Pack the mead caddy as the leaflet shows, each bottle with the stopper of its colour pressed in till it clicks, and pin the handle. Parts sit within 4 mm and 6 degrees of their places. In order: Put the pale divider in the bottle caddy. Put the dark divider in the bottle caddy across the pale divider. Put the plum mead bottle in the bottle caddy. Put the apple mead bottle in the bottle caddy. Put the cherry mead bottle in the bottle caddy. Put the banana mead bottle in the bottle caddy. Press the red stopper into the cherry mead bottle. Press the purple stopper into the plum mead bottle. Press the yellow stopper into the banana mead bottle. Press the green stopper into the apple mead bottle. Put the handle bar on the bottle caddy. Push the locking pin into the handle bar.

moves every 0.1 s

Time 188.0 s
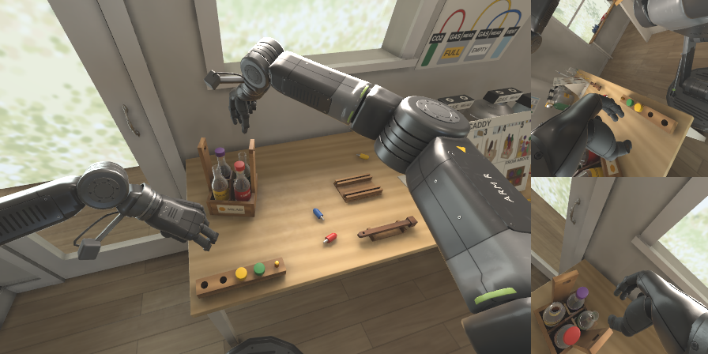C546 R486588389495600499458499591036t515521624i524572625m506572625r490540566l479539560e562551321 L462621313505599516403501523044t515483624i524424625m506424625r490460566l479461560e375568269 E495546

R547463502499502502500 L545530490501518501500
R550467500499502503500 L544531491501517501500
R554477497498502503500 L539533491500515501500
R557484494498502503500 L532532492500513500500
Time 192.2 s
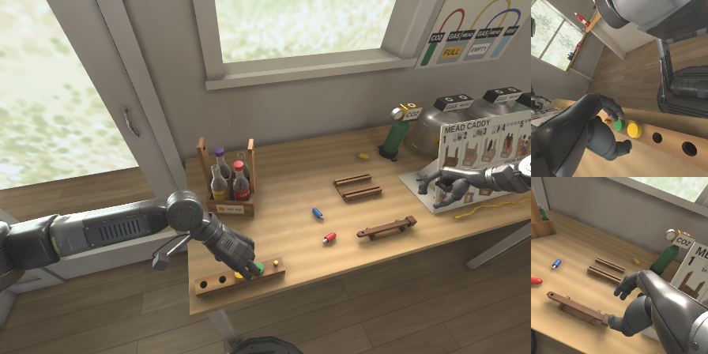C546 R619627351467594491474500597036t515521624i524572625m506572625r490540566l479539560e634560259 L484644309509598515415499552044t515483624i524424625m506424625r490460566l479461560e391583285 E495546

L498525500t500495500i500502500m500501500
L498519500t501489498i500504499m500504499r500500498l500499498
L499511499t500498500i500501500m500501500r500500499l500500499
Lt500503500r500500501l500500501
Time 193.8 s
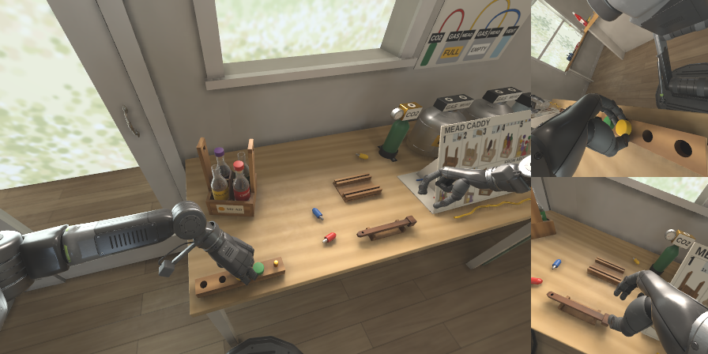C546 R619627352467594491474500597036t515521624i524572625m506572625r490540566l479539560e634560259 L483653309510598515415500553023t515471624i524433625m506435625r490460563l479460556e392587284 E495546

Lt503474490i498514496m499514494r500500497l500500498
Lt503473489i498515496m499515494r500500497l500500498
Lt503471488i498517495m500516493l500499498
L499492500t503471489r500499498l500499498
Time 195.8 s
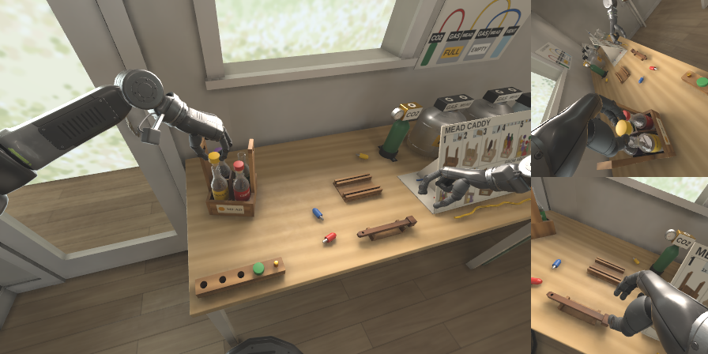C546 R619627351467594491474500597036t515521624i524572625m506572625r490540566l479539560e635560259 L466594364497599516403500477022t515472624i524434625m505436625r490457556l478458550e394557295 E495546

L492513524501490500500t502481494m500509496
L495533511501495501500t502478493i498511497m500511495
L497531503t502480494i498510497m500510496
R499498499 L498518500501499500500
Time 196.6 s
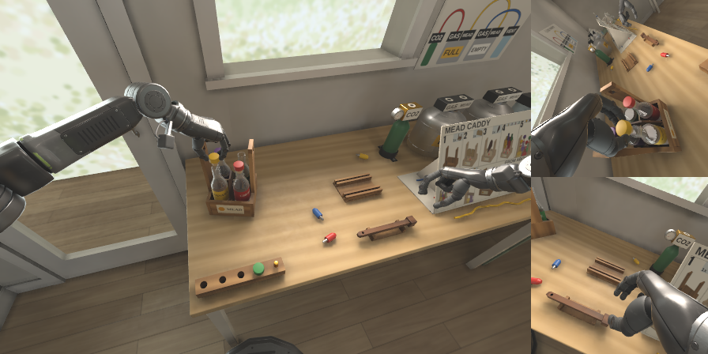C546 R620627351467594491474500597036t515521624i524572625m506572625r490540566l479539560e634560259 L464604371494598516405500468022t515472624i524434626m506436625r490457556l478458550e396561296 E495546

hold
Lt501484496i499508498m500508497
hold
hold
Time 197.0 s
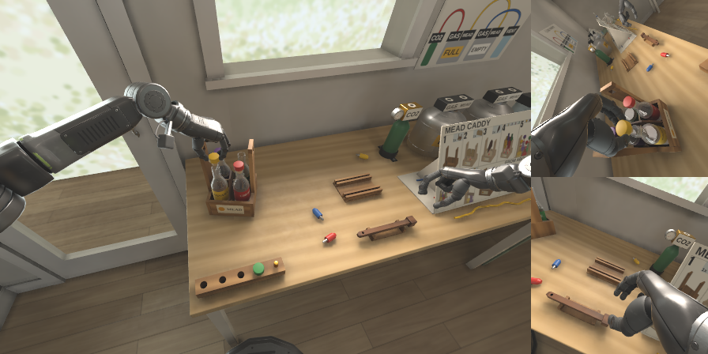C546 R620627351467594491474500597036t515521624i524572625m506572625r490540566l479539560e634560259 L464604371494598516405500468023t515472624i524434626m506436625r490457556l478458550e396561296 E495546

hold
L498504499498499500500
L497509499497498500500
L498512499t501485496m500507497
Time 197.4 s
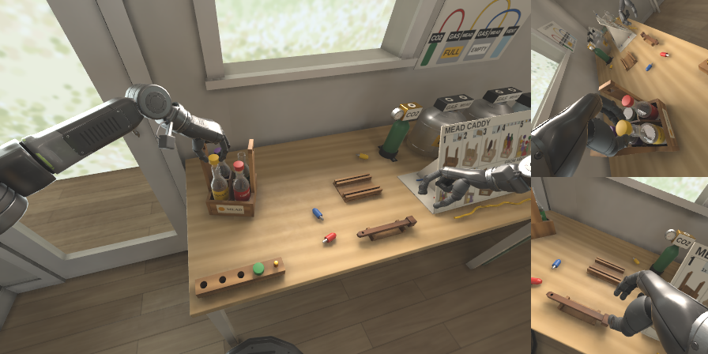C546 R619627351467594491474500597036t515521624i524572625m506572625r490540566l479539560e634560259 L463605371494599515406499467023t515472624i524434626m506436625r490457556l478458550e397562296 E495546

L499510500
Lt501486496
L499501499i499507498
hold
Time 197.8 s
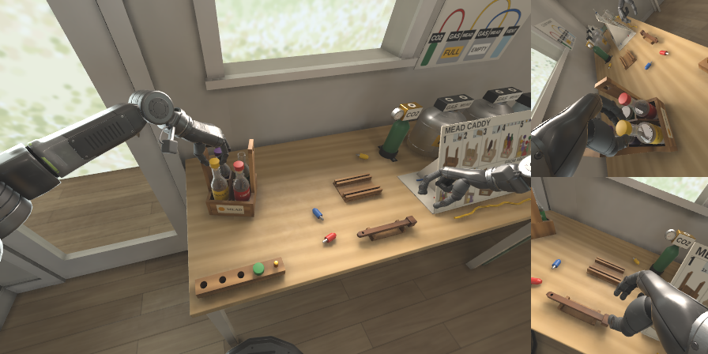C546 R619627351467594491474500597036t515521624i524572625m506572625r490540566l479539560e634560259 L463609371494599514406499466023t515472624i524434626m506435625r490457556l478458550e397563296 E495546

hold
L499505499t502485496i499508498
L499511499
L499514499
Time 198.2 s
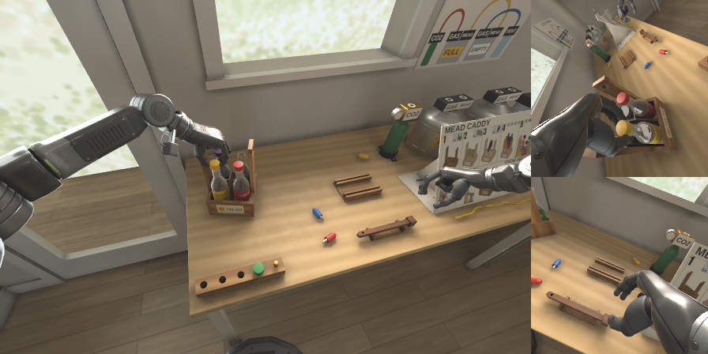C546 R620627351467594491474500597036t515521624i524572625m506572625r490540566l479539560e634560259 L463611371494599514406499466023t515472624i524434625m506436625r490457556l478458550e397564296 E495546

L499512499e501504500
L498513498t502481494i498509497m500508497e501502501
Lt503477493i498511497m500510497
Lt504470489i498513496m500512496
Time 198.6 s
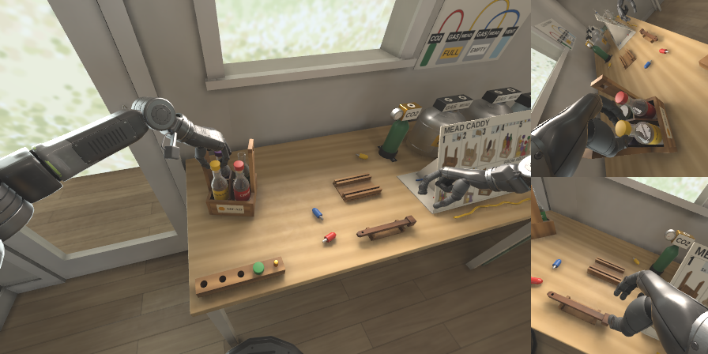C546 R619627352467594492474500597036t515521624i524572625m506572625r490540566l479539560e634560260 L463612372495599515406500466022t514473624i523435625m506436624r490457556l478458550e397564297 E495546

Lt504469488i498515495m500514494
hold
L498508499
L498502499
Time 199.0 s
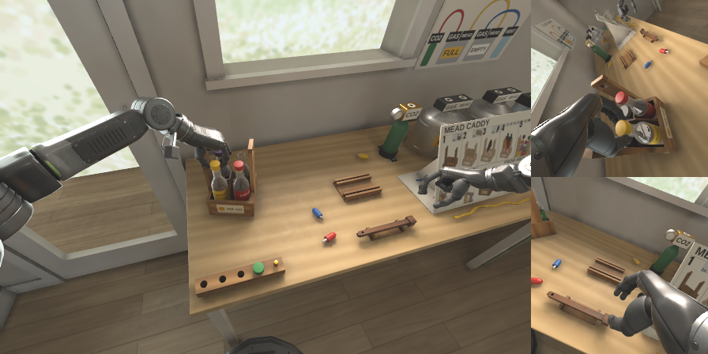C546 R619627352467594492474500597036t515521624i524572625m506572625r490540566l479539560e634560260 L463612372495599515406500466022t515472624i524435625m506436624r490457556l478458550e397564297 E495546

L498500499t502484495i499508498m499507497
Lt499500500i500501500m500501500
Lt500501500i500499500m500499500
Lt500501500i500498500m500498500
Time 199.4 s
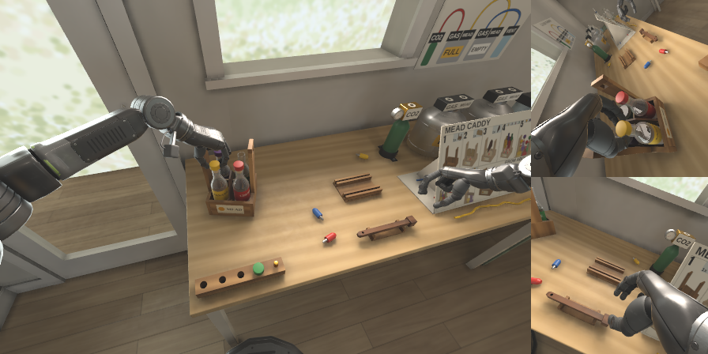C546 R619627351467594491474500597036t515521624i524572625m506572625r490540566l479539560e634560259 L463612371494599514406499466025t515475624i524434625m506436625r490457556l478458550e397564296 E495546

Lt500501500i500498500m500498500
L499500499t500502500i500498500m500497500
Lt500504500i499495500m500494500r500501504l500501503
Lm500494500r500501503
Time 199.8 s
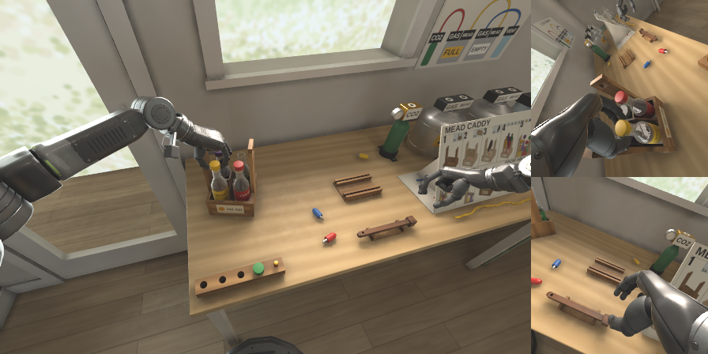C546 R619627351467594491474500597036t515521624i524572625m506572625r490540566l479539560e634560259 L463612371494599514406499466031t515477624i524431625m506431625r490458557l478458551e397564296 E495546

Lr500502506l501502506
Lr500501504l500501503
L499492499
L499480498r500500502l500500502
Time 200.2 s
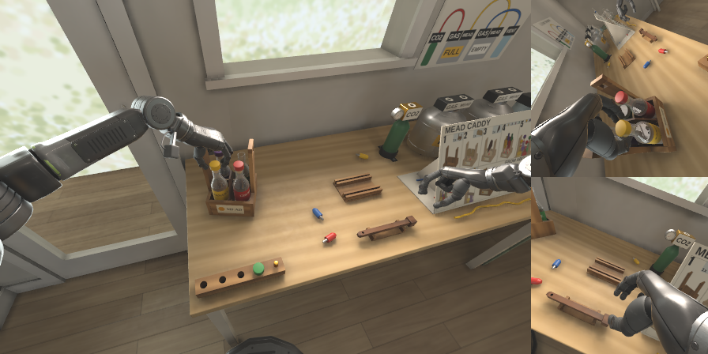C546 R620627351467594491474500597036t515521624i524572625m506572625r490540566l479539560e634560259 L463611371494599514406499466036t515479624i523428625m506427625r490459562l478460556e397564296 E495546

L503473488499496499500t500504500i500496500m500496500r500500502
L509478470499489498500r500500502
L513485455499483498500r500500502l501500502
L515489449499481498500e480486484
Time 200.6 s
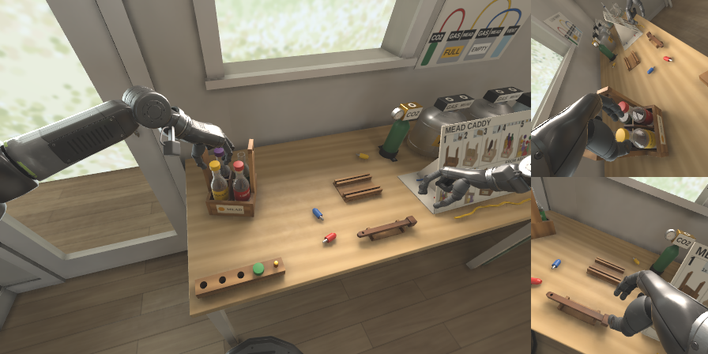C546 R619627351467594491474500597036t515521624i524572625m506572625r490540566l479539560e634560259 L466604364494599512410500457043t514482624i523424625m506424625r490459564l478460558e391559292 E495546

L516491449498481498500
L517493450498481497500r500500501l500501501
L517497452498480497500
L516501455498480498500
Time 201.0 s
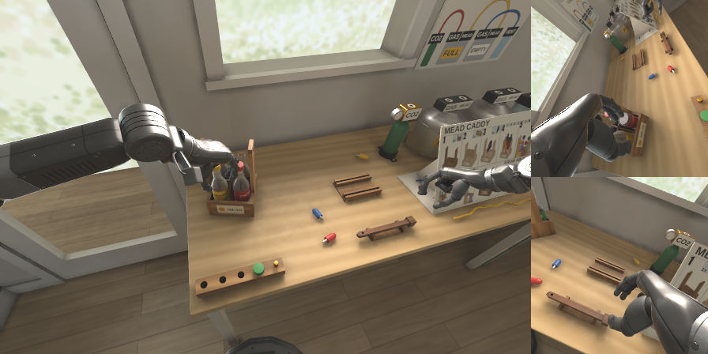C546 R620627352467594491474500597036t515521624i524572625m506572625r490540566l479539560e634561260 L473601341494599509427502432044t514483624i523424625m506423625r490460566l478461560e386556288 E495546

L517508460498480498500
L517515464498480498500e515508513
L518522468498480497500e520514516
L518527472498481497500e525518518
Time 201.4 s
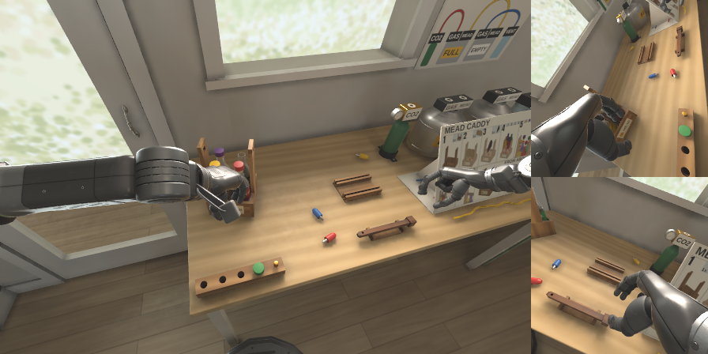C546 R619627352467594491474500597036t515521624i524572625m506572625r490540566l479539560e634560260 L481606326495600505449502414044t515483624i523424625m506423625r490460566l478461560e391559292 E495546

L519532476498481497500
L519537480498481498500
L519542481498481498500
L519544482499481498500
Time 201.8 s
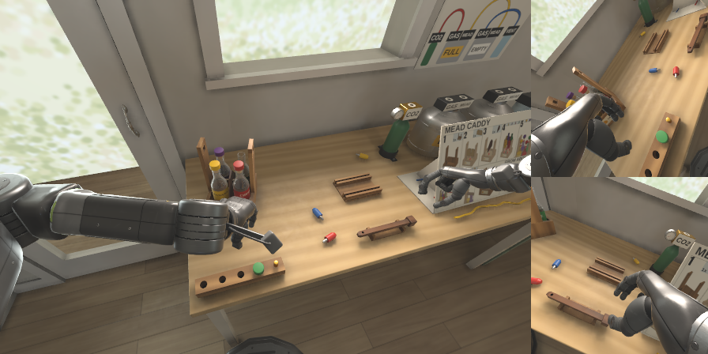C546 R619627352467594491474500597036t515521624i524572625m506572625r490540566l479539560e634560259 L488619318497600502470501404044t515483624i523424625m506423625r490460566l478461560e403572299 E495546

L517544484499482498500
L515543486499484498500e531535501
L510538489500489499500
L505528494500494500500
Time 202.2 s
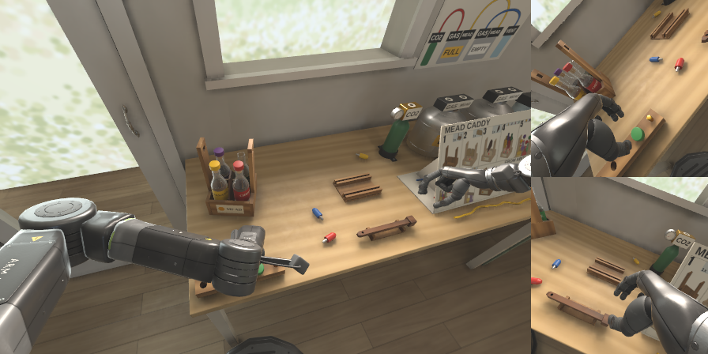C546 R619627352467594491474500597036t515521624i524572625m506572625r490540566l479539560e634560259 L495639312500600500495500400044t515483624i523424625m506423625r490460566l478461560e415586299 E495546

L501516498
L499507499
hold
hold
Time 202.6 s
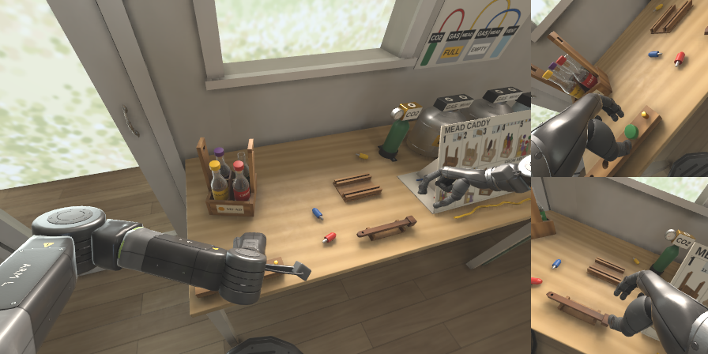C546 R619627352467594491474500597036t515521624i524572625m506572625r490540566l479539560e634560259 L496643311500600500497500400044t515483624i523424625m506423625r490460566l478461560e416589298 E495546

hold
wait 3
L499510500
L499521501500500499500t500497500i500502500m500502500
L499525500t501496500i500501500m500501500l501500499
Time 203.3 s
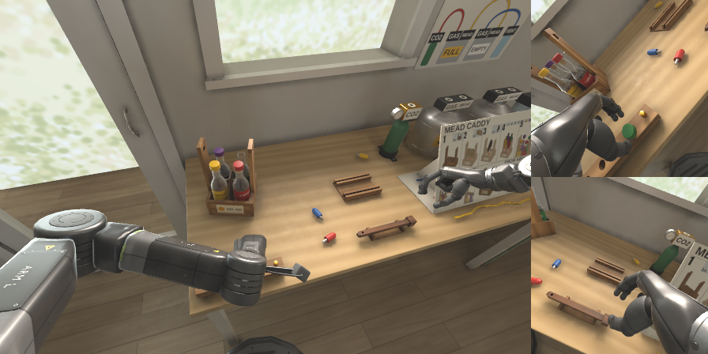C546 R619627352467594491474500597036t515521624i524572625m506572625r490540566l479539560e634560259 L496646312500600500497500400044t515483624i523424625m506423625r490460566l478461560e416591297 E495546

L499519500t501486498i500506499m500506499r500500498l501499498e502506497
L499511499t500499500i501500500m500500501r500501500l500499500
Lt501491498i500505499m500505499r500500499l500500499
Lt500507501i500499501m500499501r500500501l500500501
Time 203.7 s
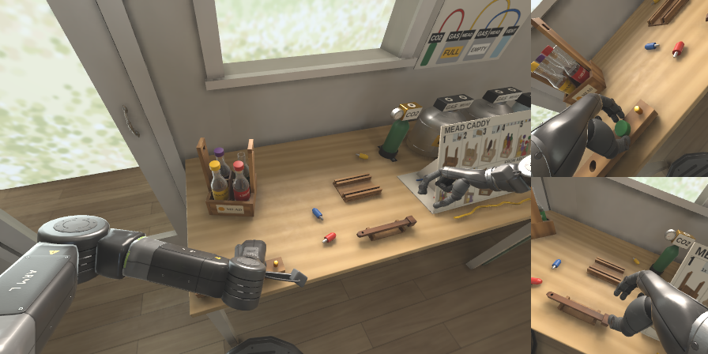C546 R619627352467594491474500597036t515521624i524572625m506572625r490540566l479539560e634560259 L496653312500600500497500400033t515475623i524427625m506427625r490460566l479461559e416593296 E495546

Lt500502501i500501501m500502501
Lt499504501i500505501m500503501
Li500505500m500505500
Lt500501500i500501500m500506500
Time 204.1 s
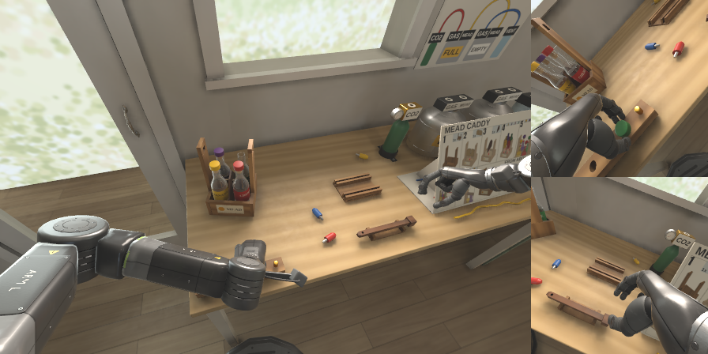C546 R619627352467594491474500597036t515521624i524572625m506572625r490540566l479539560e634560259 L495653312501600500497500400033t515478624i524429626m506431625r490460566l479461560e416593296 E495546

Lm500505500
Lt500496499i500505499m500501499
Lt501492499i500506499m500501499r500500498l500500498
Li499506499m500501499r500500497
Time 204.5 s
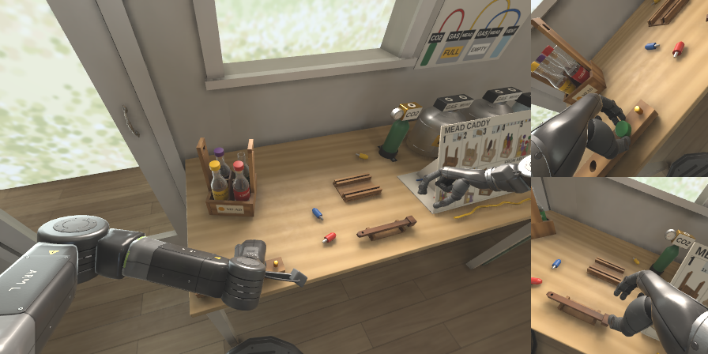C546 R619627352467594491474500597036t515521624i524572625m506572625r490540566l479539560e634560259 L495653312500600500497500400026t515475624i524433625m506434625r490460566l479461559e416593296 E495546

Lt500493499i499504499m500503499l500500498
Lt500493499i499505499m500504499r500499497l501500498
Lt500491499i500506499m500505499l501499498
Lt501490498i500506499m500505498r500499498l500499498
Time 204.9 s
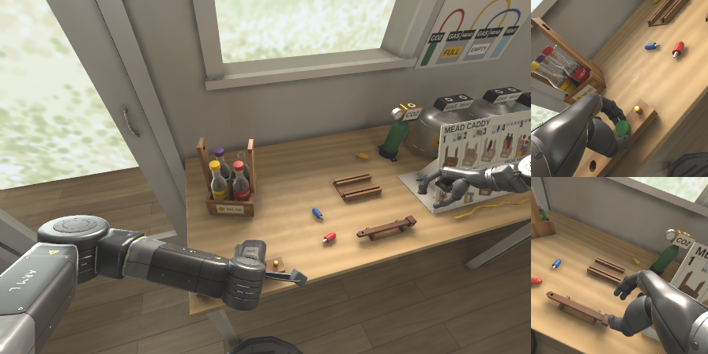C546 R619627352467594491474500597036t515521624i524572625m506572625r490540566l479539560e634560259 L496653312501600500497500400024t515474624i524435625m506435625r490459562l479460556e416593296 E495546

Lt501488497i499507498m500507498r500499498
Lt501486496i499508498l500500498
L499492500t501485496i499509498m500508497
L499477500t501484496r500500499
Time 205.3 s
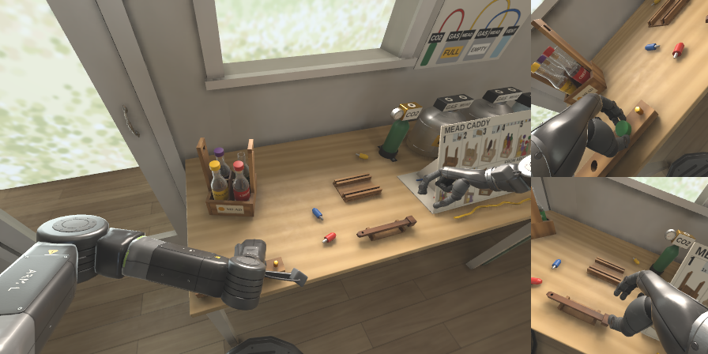C546 R619627352467594491474500597036t515521624i524572625m506572625r490540566l479539560e634560259 L496652312501600500497500400023t515473624i524435625m506435625r490458560l478460554e416593296 E495546

L498463505
L495456513500499500500t501482495i498510497m499509497r500500499e496476511
L491454522t502480494r500500498l500499499e493470511
L490453527500499500500e491469509
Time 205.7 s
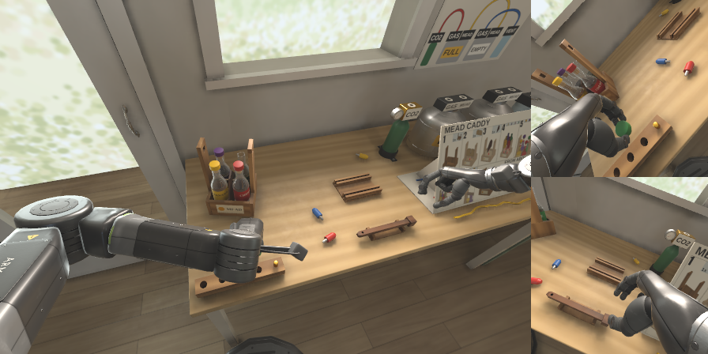C546 R619627352467594491474500597036t515521624i524572625m506572625r490540566l479539560e634560259 L493633318501600500498500400022t515473624i524436625m506436625r490458558l478459553e414584300 E495546

L489452530500499500500t502478494i498511497m500510496r500499498l500499498e491470507
L488452531t502478493e491469506
L488453530500499500500t502479494r500499498e492470505
L489452530t502481494e493471504
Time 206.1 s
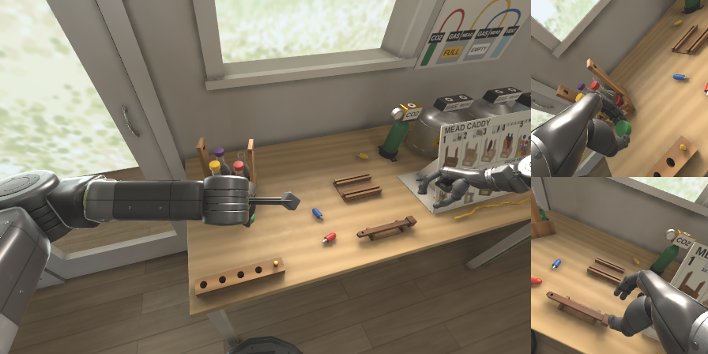C546 R619627352467594491474500597036t515521624i524572625m506572625r490540566l479539560e634560259 L489614331500600500500500400022t515473624i524435626m506436625r490457556l478458552e409572302 E495546

L489452530500499500500t502482495i499510497m499509497e497471504
L489453531t502483495i499509497m499508497
L489455534501499500500t501484495
L489460538501499500500t501485496m500507497
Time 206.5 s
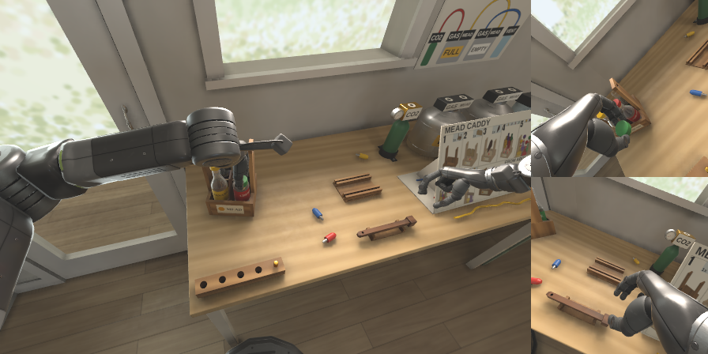C546 R619627352467594491474500597036t515521624i524572625m506572625r490540566l479539560e634560259 L485596344500600500501500400022t515473624i524436625m506436625r490457556l478458551e407561303 E495546

L490467544500498500500l500500499
L492476549t502481494i498510497m500509496
L493484553t502480494e515489507
L494492554501499500500t502477493i498511497m500510496e517491507
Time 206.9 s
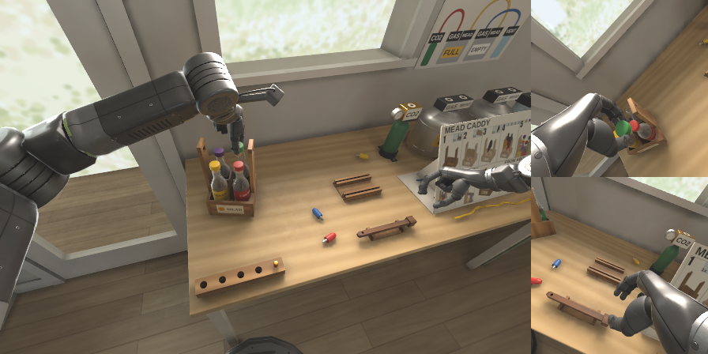C546 R619627352467594491474500597036t515521624i524572625m506572625r490540566l479539560e634561259 L482587365500600499502499400022t515473624i524436625m506436625r490457556l478458551e412555305 E495546

L495500554
L496510552i498512496
L496523541501499500500t502478493
L497537524t502479493i498511496
